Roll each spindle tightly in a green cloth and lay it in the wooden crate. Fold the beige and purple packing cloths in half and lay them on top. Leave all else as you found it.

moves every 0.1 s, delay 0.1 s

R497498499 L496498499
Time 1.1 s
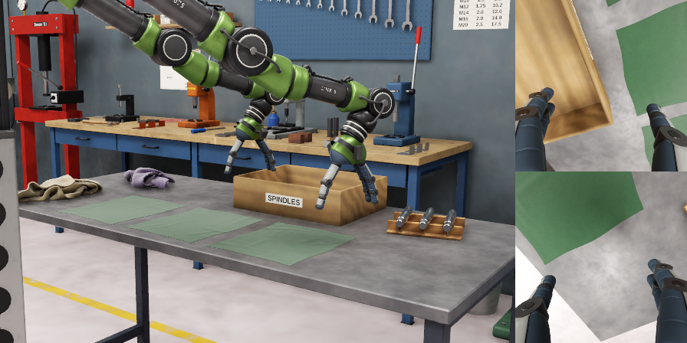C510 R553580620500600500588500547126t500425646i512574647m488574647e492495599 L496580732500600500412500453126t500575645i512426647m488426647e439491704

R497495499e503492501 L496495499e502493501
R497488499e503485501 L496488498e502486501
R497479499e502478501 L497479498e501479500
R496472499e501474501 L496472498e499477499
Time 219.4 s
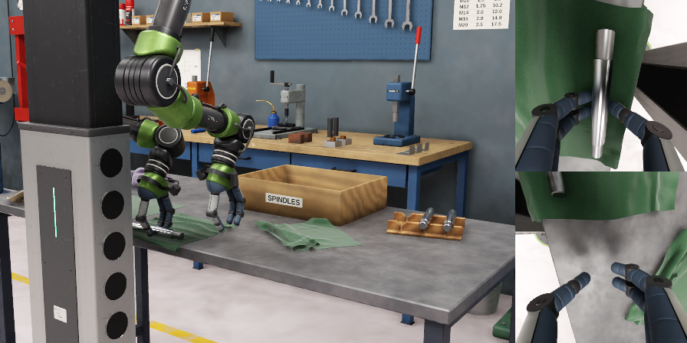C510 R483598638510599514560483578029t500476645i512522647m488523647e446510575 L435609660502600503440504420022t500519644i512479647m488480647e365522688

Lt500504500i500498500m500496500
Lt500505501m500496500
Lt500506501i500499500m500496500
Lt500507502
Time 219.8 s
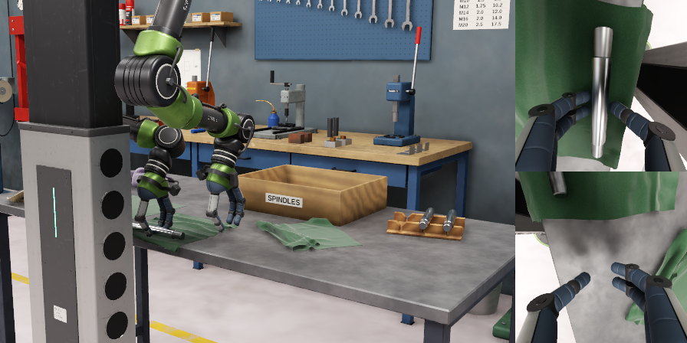C510 R483598638510599514560483578029t500476645i512522647m488523647e446510575 L435609660502600503440503420027t500521644i512477646m488476646e365522688

Lt500507502m500499500
Lt500507502m500501500
hold
Lt500506502
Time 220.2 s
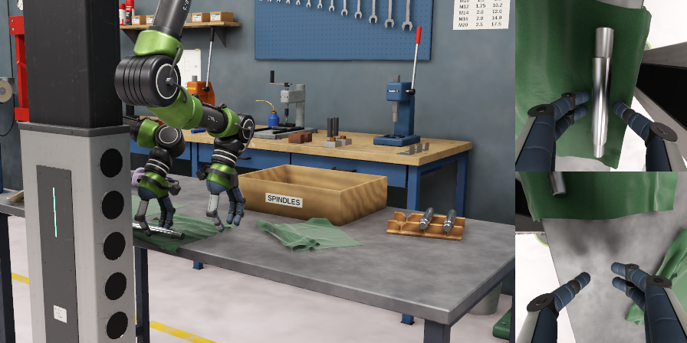C510 R483598638510599514560483578029t500476645i512522647m488523647e446510575 L435609660502600503440503420032t500525645i512476647m488474647e365522688

Lt500506502
hold
hold
hold
hold
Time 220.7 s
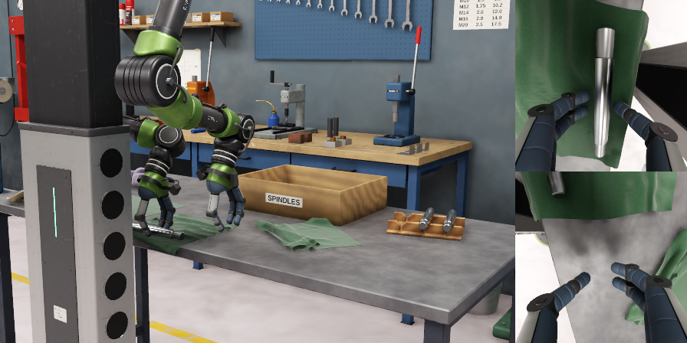C510 R483598638510599514560483578029t500476645i512522647m488523647e446510575 L435609660502600502440503420034t500526646i512476647m488475646e365522688

R498499500501500499500 L499498500t500499500i500502500m500502500
R495499502 L499493500t500491498i500506499m500506499
R491499504503499498500 L498485501502501499500t500496499i500503499m500502499
R488498507504499498500 L497480504502501497500t500489497i500508498m500508498
R482498510506499499500 L493481511503501494500t500503501i500498501m500498501
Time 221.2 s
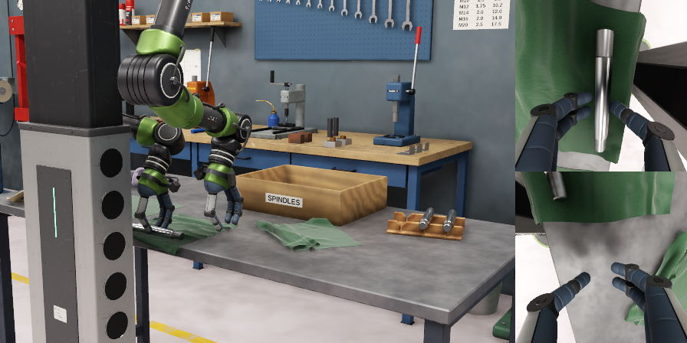C510 R481598638511598515560482578029t500476645i512522647m488523647e448509573 L434607660502600503440504420025t500521645i512479646m488479646e364522689

R476498514507499501500 L488485518504501490500m500498501
R472498516509498503500 L483488524505501487500
R471498518510497504500 L481490528505502486500
R471498518510497504500 L481491529505502486500
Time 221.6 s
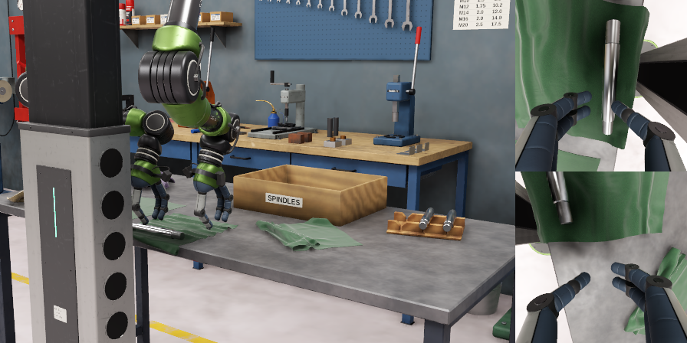C510 R474597643510597523558475577029t500476645i512522647m488523647e458508566 L431601666513599507440514421028t500524645i512478647m488478646e355520690

R471498518510498504500 L481491528505502486500
R472498516509498503500 L482491526505501487500
R475498514508498503500 L484492524504501488500
R479499512507498503500 L487494520503501490500
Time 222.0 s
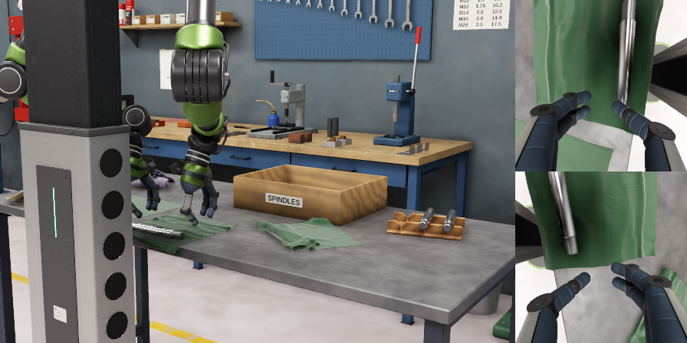C510 R464597649506594534557469576029t500476645i512522647m488523647e472507564 L425598675528595512442527423029t500524645i512478647m488478646e340513689

R484499509 L490496516503501492500
R490500506503499502500 L494497510
hold
hold
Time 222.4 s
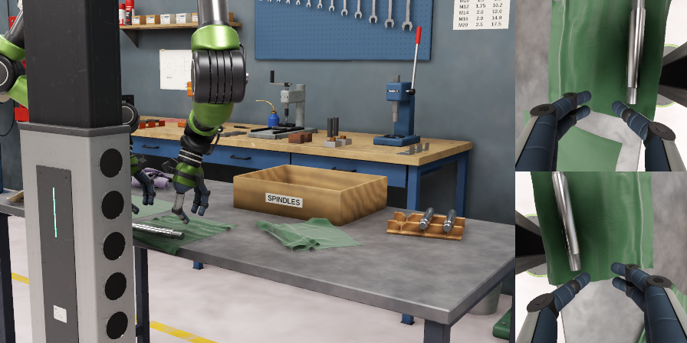C510 R459597652504592539557466575029t500476645i512522647m488523647e482508565 L422597680536592514443534425029t500524645i512478647m488478646e332509683

hold
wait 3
R501500500
R502500501
hold
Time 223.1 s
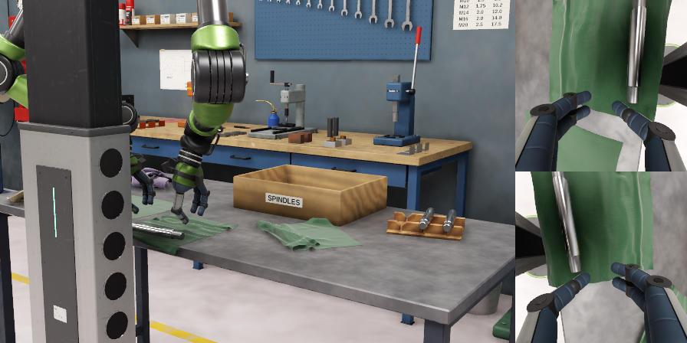C510 R459597652503592539557466575029t500476645i512522647m488523647e482508565 L422597680536592515444534425029t500524645i512478647m488478646e331508683

hold
L501500501
hold
hold
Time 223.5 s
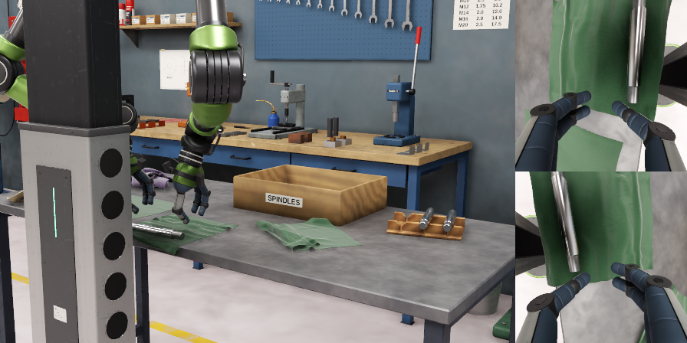C510 R459597652503592539557466575029t500476645i512522647m488523647e481508565 L422597680536592515444534425029t500524645i512478647m488478646e331508683

L500500500 B499500500
B492500500
B479500500
B464500500
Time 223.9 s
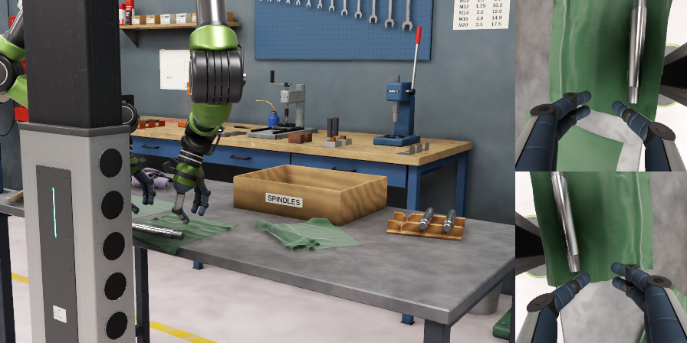C510 R459597652503592539557467575029t500476645i512522647m488523647e480508564 L422597680536592514443534425029t500524645i512478647m488478646e331509682

R497499495501500499500 B452500501
B445499501
R497499496 B442499501
B445500500
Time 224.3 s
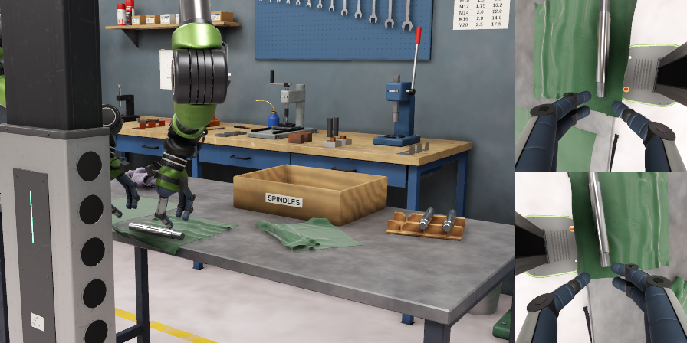C510 R449597638503592539557466575029t500476645i512522647m488523647e471507550 L411597666536592515444534425029t500524645i512478647m488478646e320508669

B454500500
B467500500
B482500500
hold
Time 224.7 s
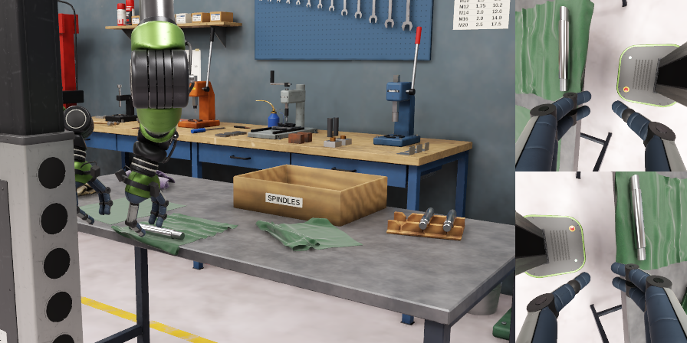C510 R436596621504592540556465575029t500476645i512522647m488523647e458508534 L399596649537592515444535425029t500524645i512478647m488478646e309509652

hold
hold
hold
hold
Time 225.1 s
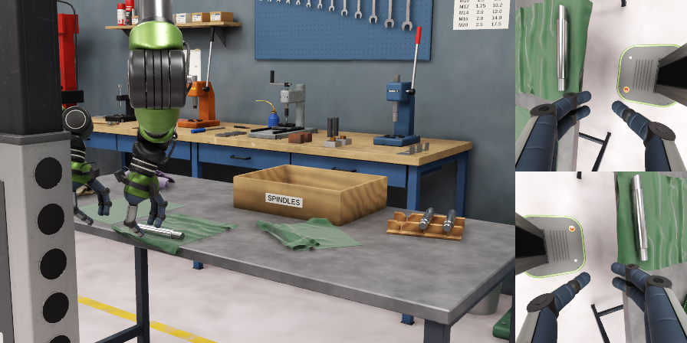C510 R436597622503592539557466575029t500476645i512522647m488523647e457508534 L399597650536592514444534425029t500524645i512478647m488478646e308509651

hold
hold
hold
hold
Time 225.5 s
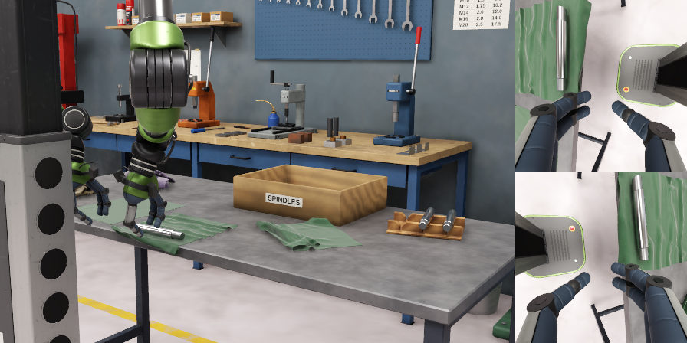C510 R436597621503592539557466575029t500476645i512522647m488523647e458508533 L398597649536592515444534425029t500524645i512478647m488478646e308509651

hold
R501501503502499500500t500492500i500508500m500508500 L503501501501500498500t500508500i500491500m500491500
R500502505504498499500t500483500i500517500m500516500 L504502501502501496500t500517500i500483500m500483500
R501504508508497498500t500482500i500518500m500518500 L507504502504502493500t500518500i500482500m500482500
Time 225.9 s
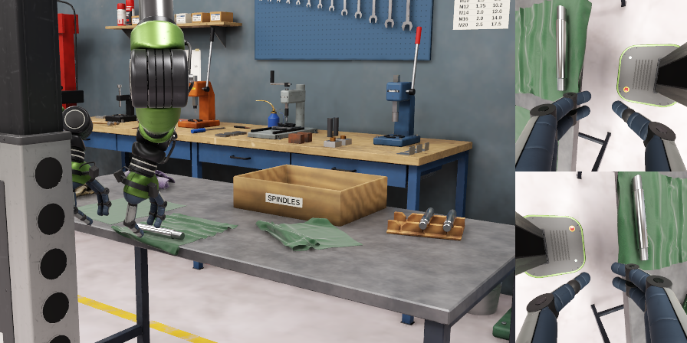C510 R436597621503592540556466575032t500475645i512524647m488524647e458508533 L399597649537592515444535425032t500525646i512476647m488476646e308509651

R501505511511496498500 L510505503505502491500
R502507514513496497500 L513507504506503488500
R502508516515495497500 L516507505507503487500
R502508517516495497500 L516508505508503486500
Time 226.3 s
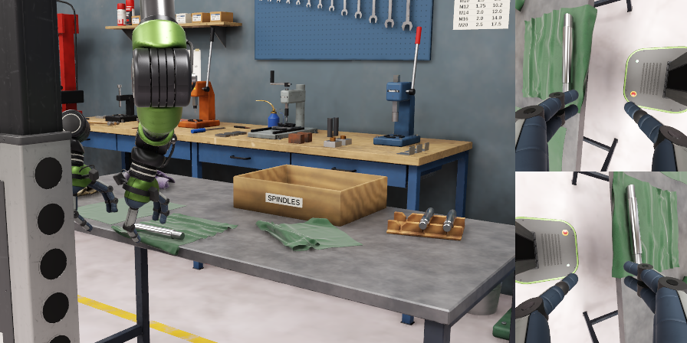C510 R436598625503587549553457573066t500458646i512541647m488541647e459507533 L402598650545587518446543428066t500542646i512459647m488459647e307508654

R503508517516494497500 L517508505508503485500
R502508517516494497500 L516509505508503485500
R502509517516494497500 L516509506508503485500
R502510517516494496500 L515510506509503486500
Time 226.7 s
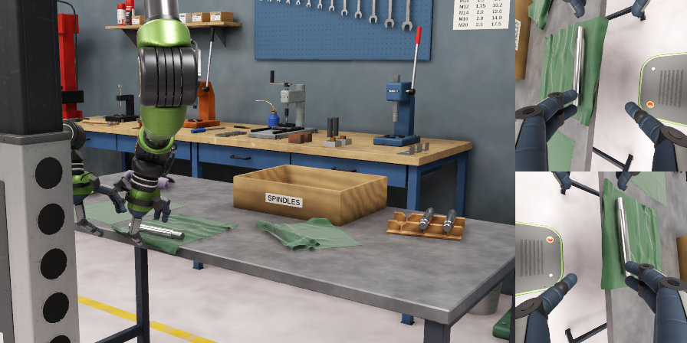C510 R437601631503577564547443567067t500457645i512541647m488542647e461507533 L408601652559577524451558434067t500543646i512459647m488459646e307508660

R503512516516495495500 L515511506509502486500
R504515514515497493500 L513514506511502488500
R504517513515499492500 L511516506512501489500
R503517512514500492500 L510517506513501490500
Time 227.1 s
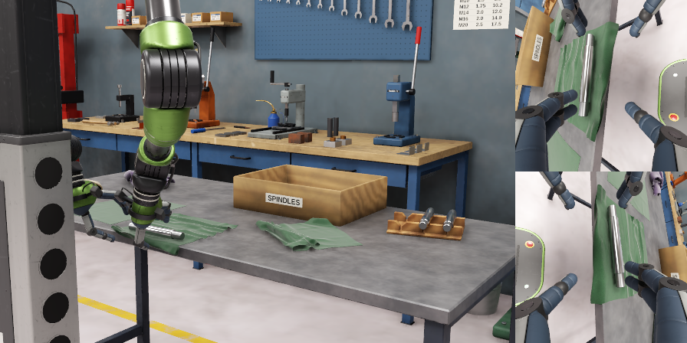C510 R438604636503564577540429558067t500457645i512541647m488542647e464508535 L413604654571564530460571442067t500543646i512459647m488459646e310509666

R502516510512500492500 L509516505512500491500
R502513508510500493500 L507513504510500493500
R501510506508500495500 L505510503507500494500
R500506503505500497500
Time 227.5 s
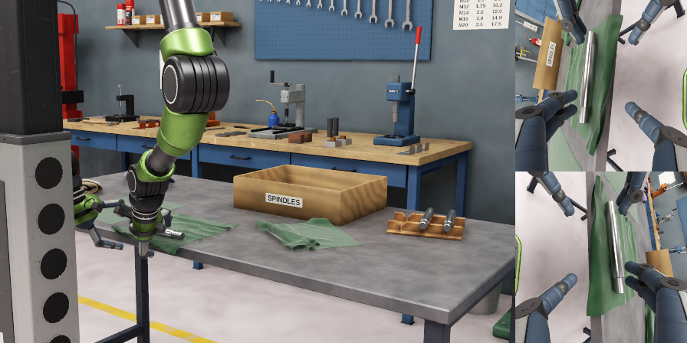C510 R439609640508552585532418547067t500457645i512541647m488542647e474510544 L416609656577552537467582453067t500543646i512459647m488459646e319512675

L501503501502500498500
hold
hold
hold
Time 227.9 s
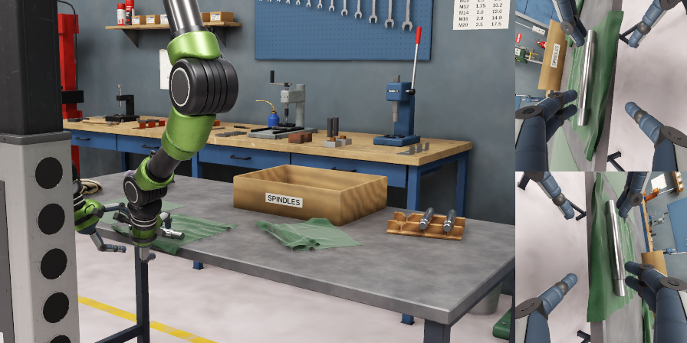C510 R439611641509548587530415544067t500457645i512541647m488542647e476511547 L417611657579548539470585456067t500543646i512459647m488459646e322513676

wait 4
R500499499
hold
hold
hold
R499501504500499500500 L502500501500499500500
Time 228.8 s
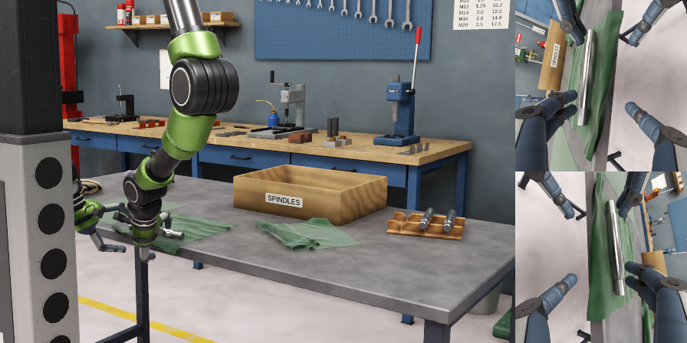C510 R439610641509548587530415544067t500457645i512541647m488542647e476511547 L417611657579548539470585456067t500543646i512459647m488459646e322513676

R498502508500498500500 L505500504
R501502512 L508500508501499500500
R505502514 L509501512
R507501514 L509500513
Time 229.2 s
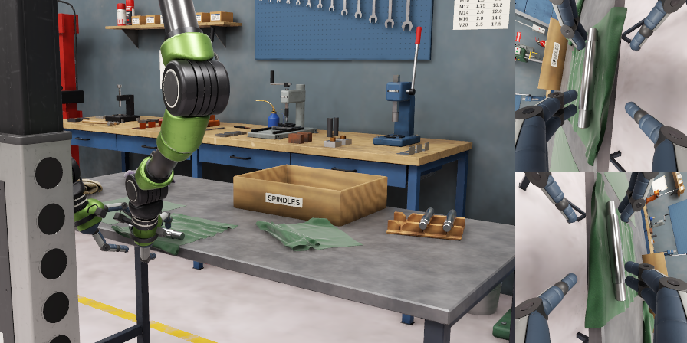C510 R439611643508548587530415544067t500457645i512541647m488542647e472512546 L418611658578548540470585456067t500543646i512459647m488459646e321513673

R507499513 L508499512
R505496508 L506496509
R504492504 L504493505
R501489501 L502490502
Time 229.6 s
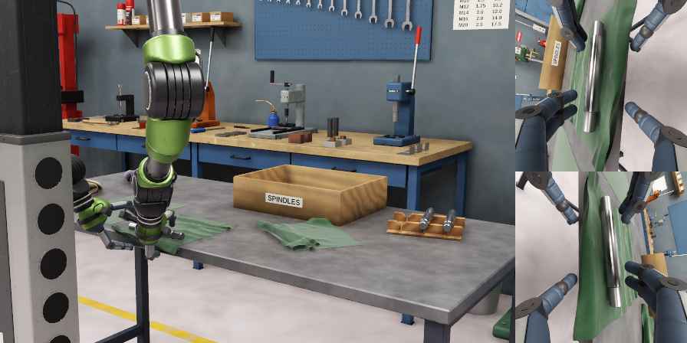C510 R441611647507548587530415544067t500457645i512541647m488542647e463513544 L421610662578548540470585457067t500543646i512459647m488459646e318514665

R500488499 L500488500
R499488498 L499488499
R499488498 L499487498
R500488500 L499488498
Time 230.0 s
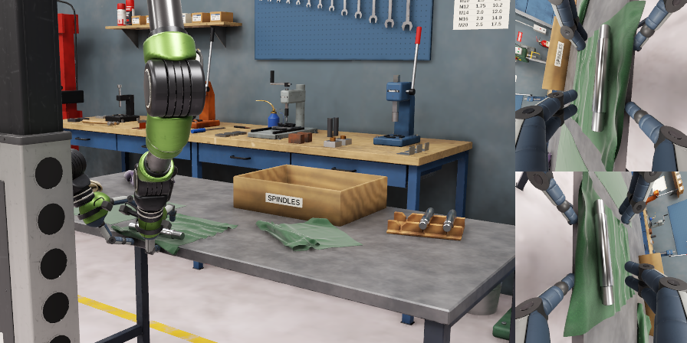C510 R441607647507548587530415544067t500457645i512541647m488542647e463512542 L421607662578548540470585457067t500543646i512459647m488459646e316513664

R500488501 L500489499
R501491501 L500493500
hold
hold
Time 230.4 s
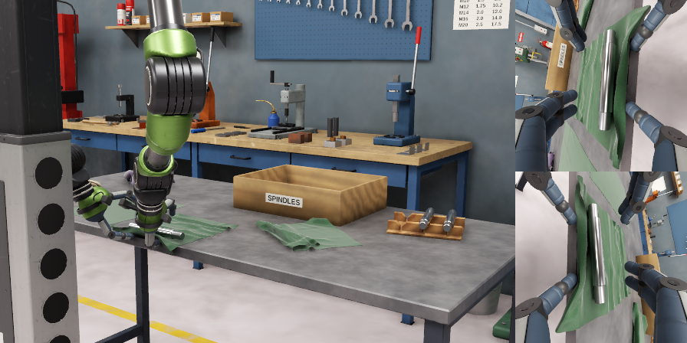C510 R441604647507548587529415544067t500457645i512541647m488542647e464511540 L421603662578548540470585457067t500543646i512459647m488459646e315512666

L499499500
hold
hold
R501496501499500501500 L500496501498499502500
R502492502497500502500 L501492502496499503500
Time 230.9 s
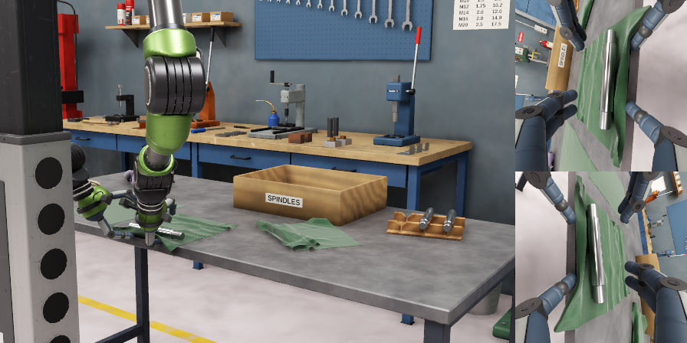C510 R441603647507548587529415544067t500457645i512541647m488542647e464511540 L421603662578548540470585457067t500543646i512459647m488459646e315512666

R503489504494500504500 L503489504494499505500
R504489506491500505500 L504489506492500506500
R504489508489500507500 L506489507490500507500
R505489510488500508500 L506489508488500507500
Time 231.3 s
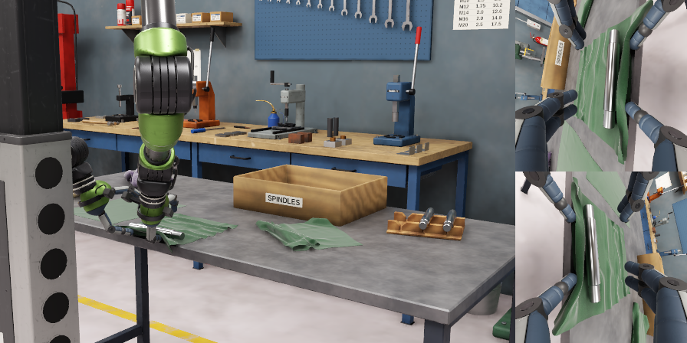C510 R442601648506553585532419549067t500457645i512541647m488542647e457510538 L421601663575554538467581452067t500543646i512459647m488459646e312511659

R507490512488500509500 L508490509487500508500
R509492514488500509500 L509492511487501508500
R510494515488500509500 L511493513487501508500
R511496516487500509500 L510496514487500508500
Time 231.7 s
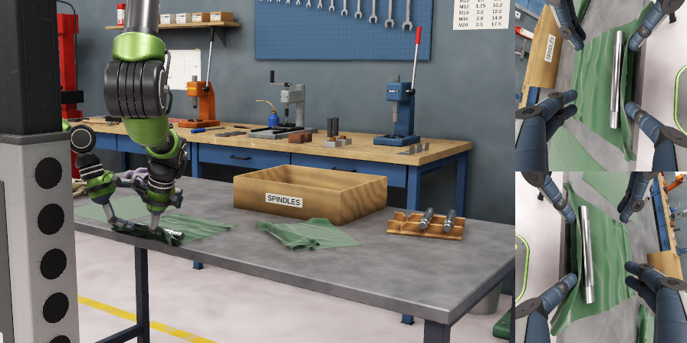C510 R444598651501564577539429559067t500457645i512541647m488542647e446513541 L423598665570565530460571441067t500543646i512459647m488459646e315512644

R511497516487500509500 L511497515487500508500
R511499516487500508500 L511500516487500509500
R510502515487500508500 L511502516487500509500
R510503514487500508500 L510503515488500508500
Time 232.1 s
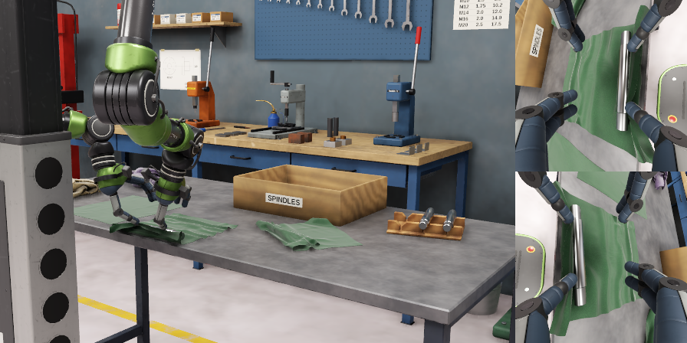C510 R447597655494573568545441567067t500457645i512541647m488542647e440517551 L426597669565573521455559433067t500543646i512459647m488459646e325516637

R507503511491500506500 L507502510491500506500
R504501506 L503501506
hold
hold
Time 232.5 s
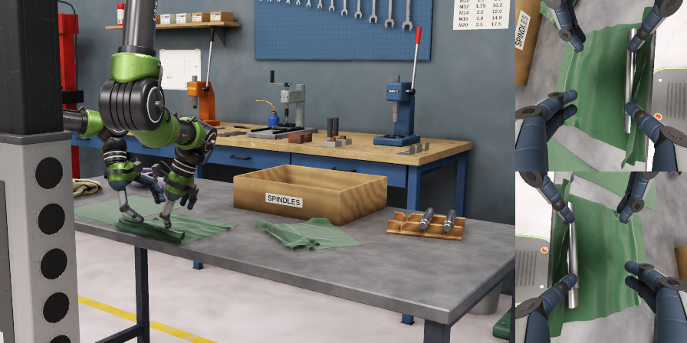C510 R450598660488581558550454574067t500457645i512541647m488542647e441521561 L429598674558581511450546426067t500543646i512459647m488459646e335520637

hold
hold
hold
hold
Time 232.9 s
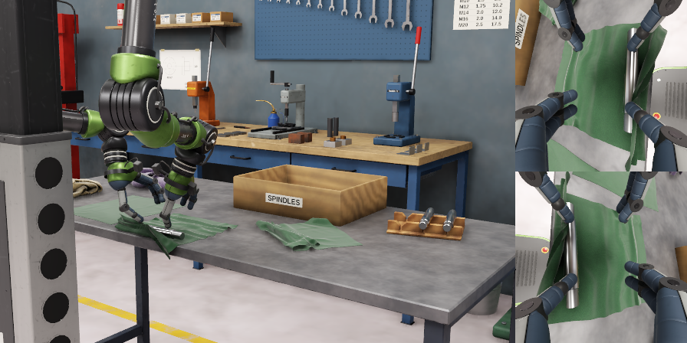C510 R450598660488581558550454574067t500457645i512541647m488542647e441521561 L429598674558581511450545426067t500543646i512459647m488459646e335520637

hold
hold
hold
hold
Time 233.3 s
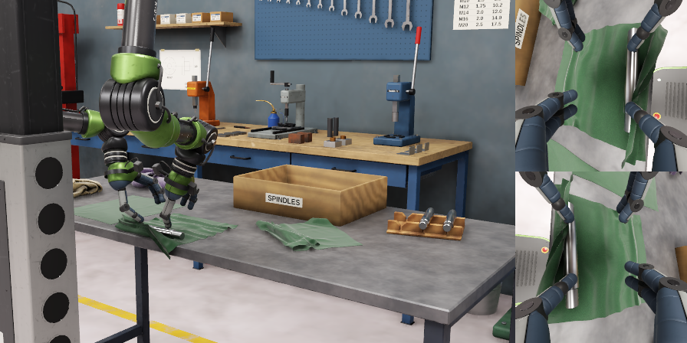C510 R450598660488581558550454574067t500457645i512541647m488542647e441521561 L429598674558581511450545426067t500543646i512459647m488459646e335520637

hold
hold
hold
R503498497t500503500i500497500m500497500 L500498499t500497500i500503500m500503500
R507495494t500512500i500488500m500488500 L499495498t500488500i500512500m500512500
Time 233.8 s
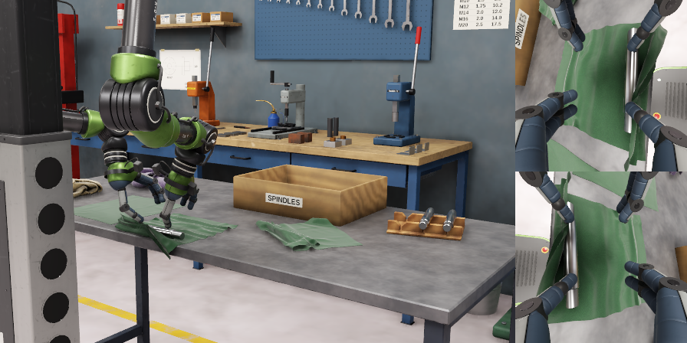C510 R450598660488581558550454574067t500457645i512541647m488542647e441521561 L429598674558581511450545426067t500543646i512459647m488459646e335520637

R512492490 L499492497
R517490488499500500500t500512500i500488500m500488500 L499490496500500501500t500488500i500512500m500512500
R522491485496502498500t500512500i500487500m500488500 L501492494501498505500t500496499i500504499m500503499
R525494483491504495500t500503499i500497499m500498499 L503495492501497510500t500486496i500511497m500511498
